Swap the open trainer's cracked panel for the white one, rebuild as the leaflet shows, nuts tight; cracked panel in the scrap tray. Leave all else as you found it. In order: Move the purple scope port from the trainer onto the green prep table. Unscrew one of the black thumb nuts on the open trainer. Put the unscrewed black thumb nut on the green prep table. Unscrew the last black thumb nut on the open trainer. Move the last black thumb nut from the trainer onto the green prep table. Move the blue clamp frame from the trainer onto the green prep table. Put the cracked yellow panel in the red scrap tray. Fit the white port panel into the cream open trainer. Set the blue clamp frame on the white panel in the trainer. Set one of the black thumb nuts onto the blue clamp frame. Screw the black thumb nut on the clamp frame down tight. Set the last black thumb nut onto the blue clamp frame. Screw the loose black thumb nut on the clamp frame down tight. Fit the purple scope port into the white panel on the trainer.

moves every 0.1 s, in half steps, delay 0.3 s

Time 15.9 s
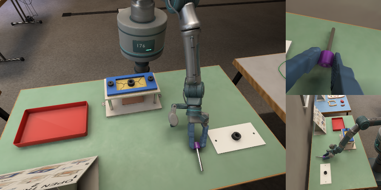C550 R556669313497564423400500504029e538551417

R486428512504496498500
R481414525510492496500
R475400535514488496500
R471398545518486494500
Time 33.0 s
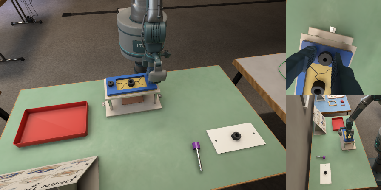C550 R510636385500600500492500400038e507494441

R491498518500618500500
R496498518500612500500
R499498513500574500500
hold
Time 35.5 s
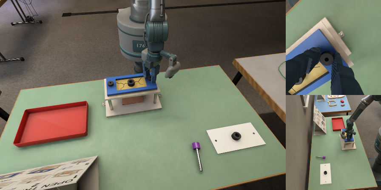C550 R513636387499600500585500447028e509493442

R497498518502380502500
R493498517502380502500
R491498516501380503500
R488498514501382503500
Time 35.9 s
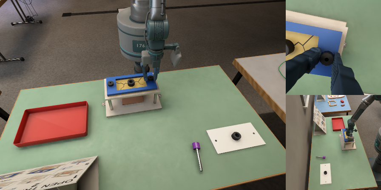C550 R514636390500600499596500527028e509492443

R486498511500382503500
R485498507499380503500
R484498504499380503500
R484498500498380502500
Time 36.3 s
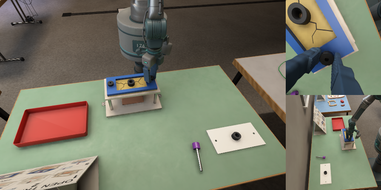C550 R512636392501600500545500589028e508491444

R484498497498380504500
R487498494497380503500
R489498492496382503500
R491498490497382500500
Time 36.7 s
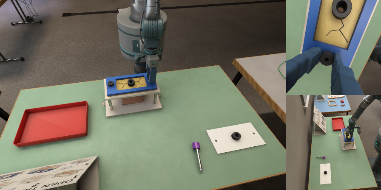C550 R509636393501600501463500593028e506491444

R494498489497388500500
R496498493498426501500
R499498498498470501500
hold
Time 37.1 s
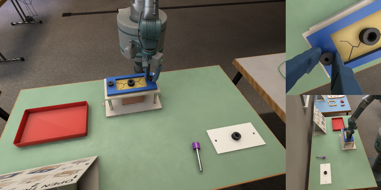C550 R507636391500600501407500536028e505492443

R500498502498500500500
hold
hold
R498498502500508500510
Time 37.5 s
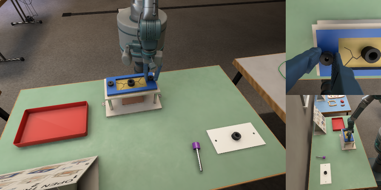C550 R507636390500600500401500514028e506492443

R497498505500522498500
R498498510500558498500
R501498516500594500500
R508498518500616500500
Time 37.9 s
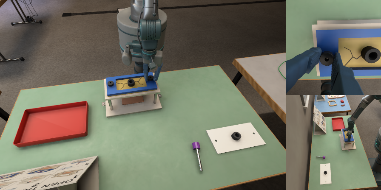C550 R507636390499600500401499517029e505492443

R513498516500620500500
R515498511500620500500
R517498508501620498500
R517498506501620498500
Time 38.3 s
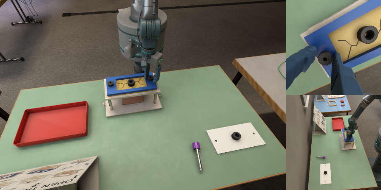C550 R508636393500600500432500573038e506491444

R518498502500620498500
R518498498500620498500
R517498495500620498500
R513496490500620500500
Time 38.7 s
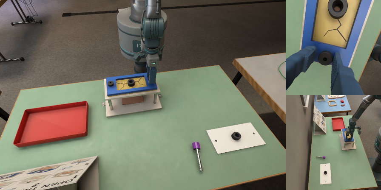C550 R511636394500600500509500600038e508491444

R511496488500620500500
R508498486499620499500
R504498486499618497500
R501498484501618498500
